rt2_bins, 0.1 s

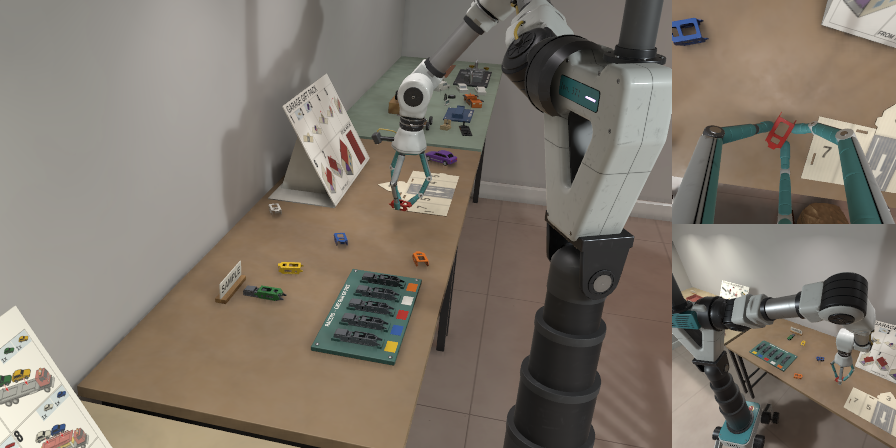R 125 -648 52, 2 -7 -100, -68 -73 3, 27, tips 0 -24 199, 14 10 199, -14 11 198. Base. Camera 641 972 746, -19 -89 -41, -98 19 3

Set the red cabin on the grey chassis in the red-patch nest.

0 134 144 132 119 126 131 239 128 128 128 128 128 128 128 128 128 128 128 128
